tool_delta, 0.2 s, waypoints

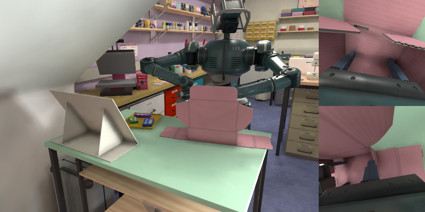R 145 400 1071, 5 90 -43, -94 19 27, 0. L 305 468 1051, -8 100 3, -33 0 -94, 92. Base. Camera 484, -1 28 96, 100 2 0

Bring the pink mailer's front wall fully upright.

R495502507499499501500 L502499513501500500501 B500500500
